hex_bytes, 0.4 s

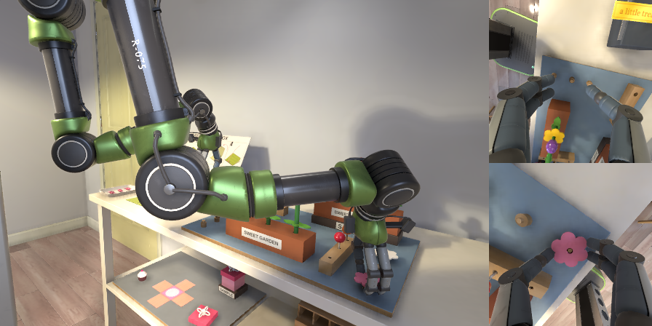R 261 316 518, 9 100 0, -2 0 -100, 46, tips 0 -32 145, 12 32 146, -12 31 147. L -117 189 881, -7 100 4, 51 0 86, 47, tips 0 33 145, 12 -31 147, -12 -32 147. Camera 1114, 0 16 99, 100 -3 0

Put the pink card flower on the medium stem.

8177B86438057FF7C5BFE8008008008008008008008008008008008008008008009FF800800800800800800800800800
